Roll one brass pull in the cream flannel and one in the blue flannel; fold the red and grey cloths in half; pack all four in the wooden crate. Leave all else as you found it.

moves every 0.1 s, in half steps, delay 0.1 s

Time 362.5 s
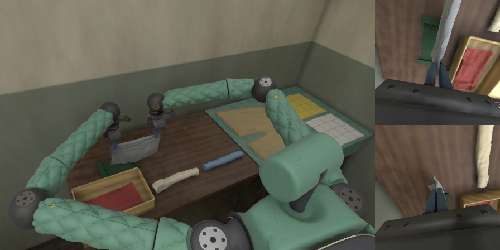C538 R473730508500600501547501412003e597644499 L424730482499600499547500412010e396678358

R456498455 L456496453
R456498455 L456496453
R456498455 L456496455
R456498455 L456496455
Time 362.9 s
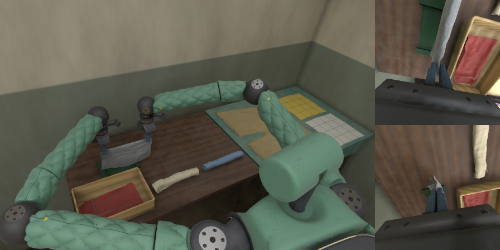C538 R463730499500600501547500412003e587645495 L414730473500600500547500412010e395680348

R456496455e439516472 L458496457
R459496459500498502500e442516473 L461498458
R461498460e444518473 L461498458
R465500459 L463498460
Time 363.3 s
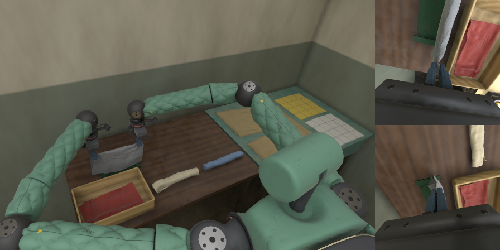C538 R452730489500600501548501412003e576646489 L404730463500600500547500412010e394681336

R466498461 L463496460
R466496461 L466496463
R468498463 L466496463
R470498462 L469496464
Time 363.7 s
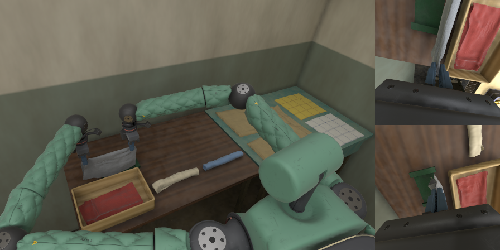C538 R445730483500600501548501412003e570646486 L397730456500600500547500412010e394681329

R473498467 L473496465
R484498477 L485496479
hold
hold
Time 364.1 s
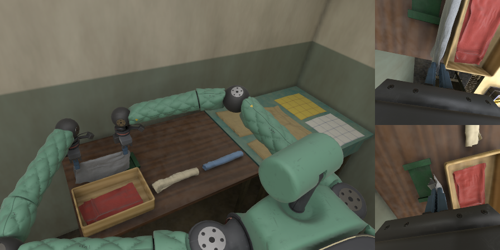C538 R439731476500600501548501412003e564648482 L391730450500600500547500412010e395682323

hold
hold
hold
hold
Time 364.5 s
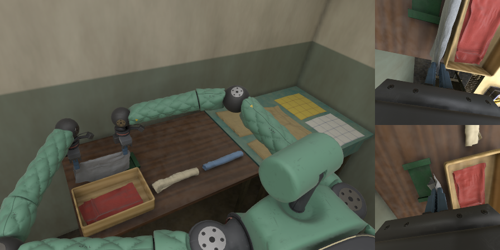C538 R439731476500600501548501412003e564648482 L391730450499600499547500412010e395682324

L503496497
hold
hold
hold
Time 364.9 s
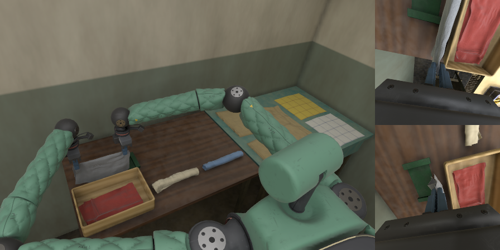C538 R439731476500600501548501412003e564648482 L391730450500600499547500412010e395682323

hold
hold
hold
hold
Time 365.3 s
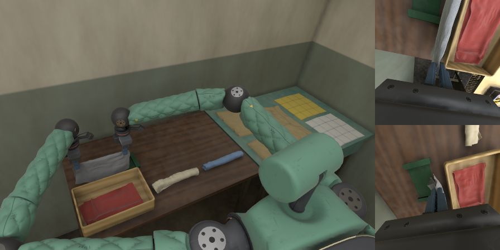C538 R439731476500600501548501412003e564648482 L391730450500600499547500412010e395682323

R505504495 L505504495
R508514492 L508514490
R511520487 L511518487
R513518485 L511518485
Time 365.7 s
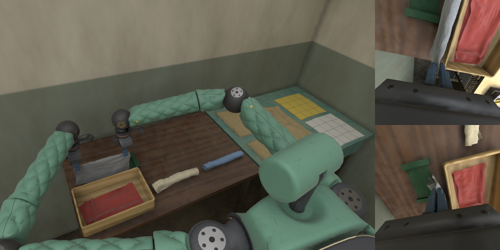C538 R440733475500600501548501412003e565648482 L391733448499600499547500412010e395682322

R514518482 L512518483
R516518480 L513518478
R515518478 L517516475
R518518473 L518518473
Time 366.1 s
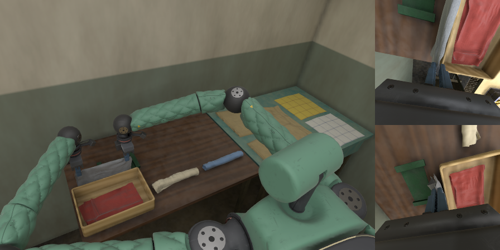C538 R442738471500600501548501412003e565649483 L394737445499600499547500412010e395683319

R519520469 L519518469
R522518466 L520518464500498500500
R522516464 L522516464
R522516464e488508495 L522516464
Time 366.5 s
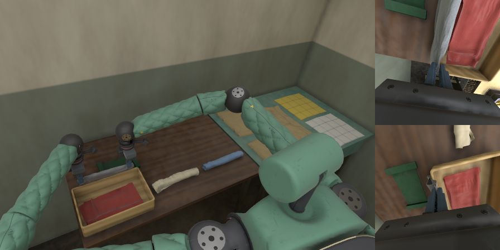C538 R446742465500600501548501412003e566649484 L397742438499600500548500412010e396684313

R520516464 L520514464
R522514466 L520514464
R522514466 L522514464
R521512466 L523510468
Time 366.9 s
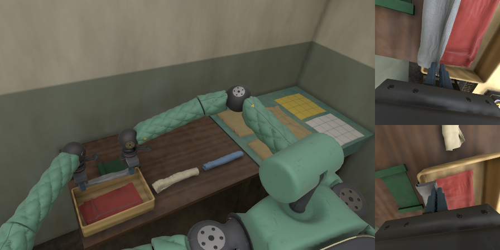C538 R450746458500600501548501412003e567648484 L401745431499600500548500412010e398685306

R521512466 L521510466
R521510468 L519510469
R520510470 L518510471
R518510471 L518510471
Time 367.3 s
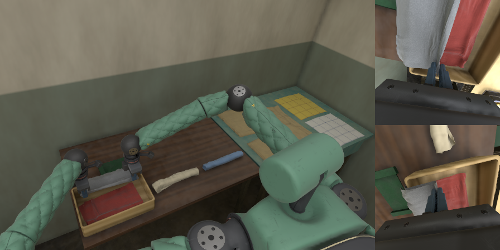C538 R453749451500600501548501412003e568647484 L405748425499600500548500412010e399685300

R516510473 L516510473
R515510476 L515510476
R515510478 L513510478
R515512478 L513512478
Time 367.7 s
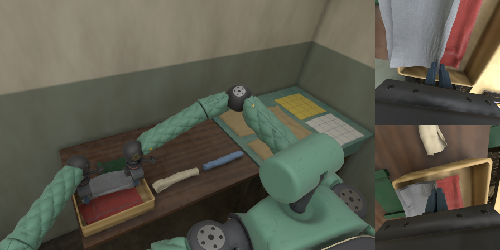C538 R456752446500600501548501412003e567647484 L407751420499600500548500412010e401685295

R513518478 L513516478
R512522481 L513520478
R512524483 L512522481
R511524487 L509522485
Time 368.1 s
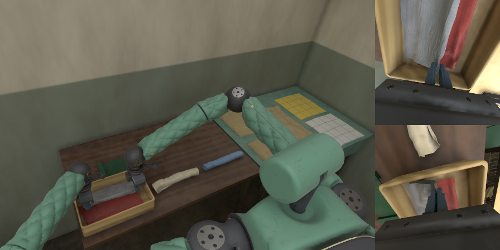C538 R458756442500600501548501412003e567648484 L410755416500600500548500412010e402684291

R510522489e484518494 L508520490
R508518492 L508520492
R506516492 L506516492
R505514495 L506514492
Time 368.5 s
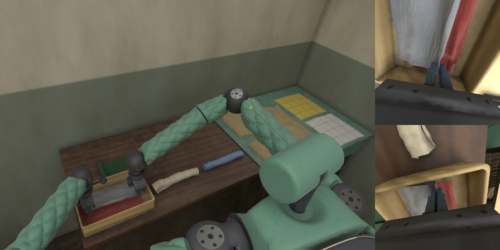C538 R459761440500600501548501412003e565650484 L411760414500600500548500412010e402685289

R505514495 L505512495
R505512497 L503512495
R503506497 L501506498
hold
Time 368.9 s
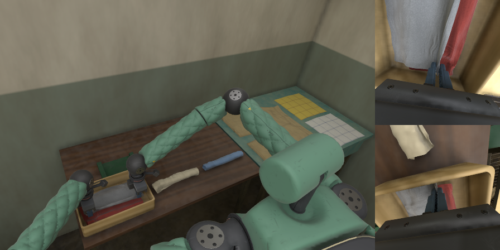C538 R460764440500600501548501412003e565651484 L411763413500600500548500412010e403685289

hold
hold
R505496495500500500510 L505496495500500500510
R508496490500500500523 L508496490500500500516
R507496488 L507494488
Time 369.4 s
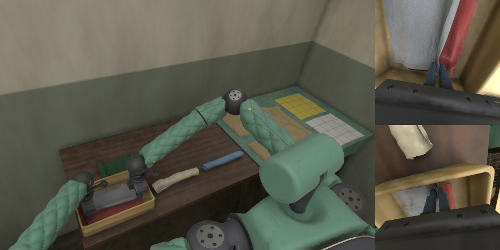C538 R460764439500600501548501412020e564652484 L411764412500600500548500412012e403685289

R508496490500500500503 L506494490500500500506
R506494492 L506494492
R505494495500500500503 L505494495500500500503
R503492495e491510496 L505490497e499508502
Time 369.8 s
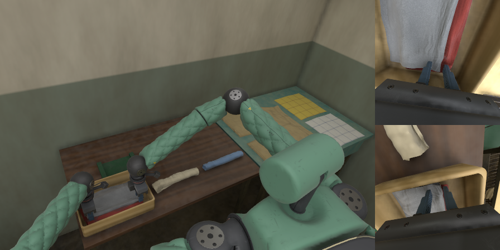C538 R461764437500600501548501412032e565651483 L412763410500600500548500412032e403684287

R503488497e493504496 L503486497
R503478497e495500497 L502478500
R502468500 L502470500
R500460502 L502458501
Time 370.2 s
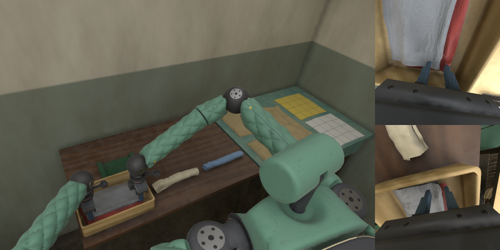C538 R461761437500600501548501412032e565649483 L412760410500600500548500412032e404685286

R501456506500500500505 L503454503500500500505
R501454506 L502454508
R502458510500500500508 L503458512500500500508
R503460514 L506460515
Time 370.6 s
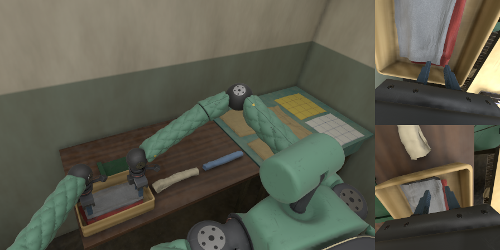C538 R461753438500600501548501412040e567645484 L412752411500600500548500412040e404684286

R504460517 L509460520
R505460521 L513460526
R506462523 L513462526
R506476515 L509476518
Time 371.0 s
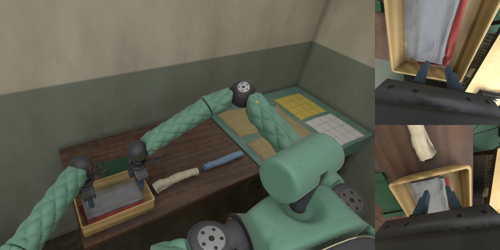C538 R461745442500600501548501412040e570642485 L414745416500600500548500412040e402684290

R503488505500500500503 L505488505500500500503
L501496498
hold
hold
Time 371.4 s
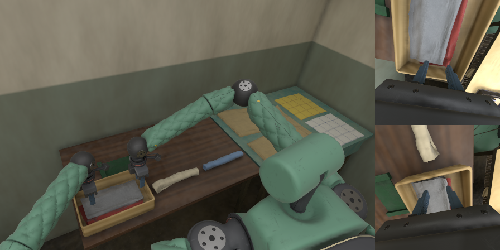C538 R462743443500600500548500412043e572641485 L414743417500600500548500412043e402684292

hold
R526494512 L530494515
R545492526500500500504 L555490532500500502504
R559490537e545492524 L573490544
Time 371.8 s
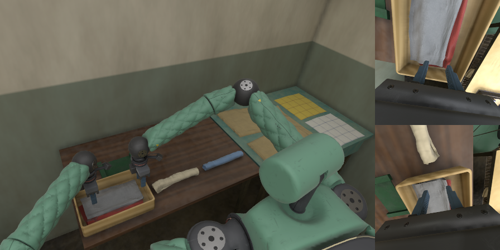C538 R464743445500600501548501412047e573641486 L418743420500600500548500412047e401684293

R560492537 L572490542
R560492535 L570492541
R558494533500500500505 L569494539500500498505
R558494533e522512515 L570496541e485496574
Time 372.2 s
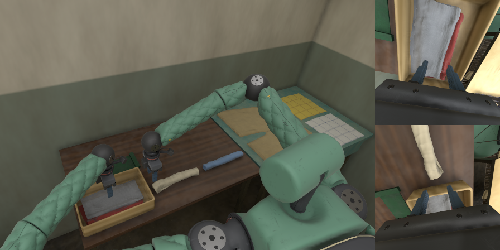C538 R476742452500600500548501412052e585637491 L432741428499600500548500412052e398684306

R562496536e551498523 L572496542
R565496538e555500524 L572496542
R567496537500500502504 L576498543500500500504
R567498539 L577498545
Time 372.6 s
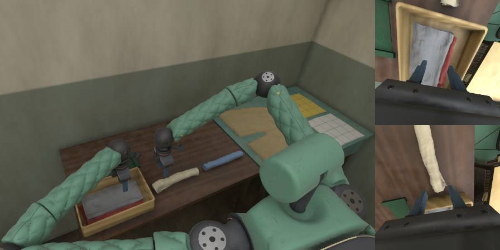C538 R488742460500600500548500412056e597635496 L446741437500600499548500412056e395684321

R570500542 L582500548
R577502547 L589504552e498502608
R582504548500500498503 L591506554502500500503e503502613
R579508546 L587508551e508502607
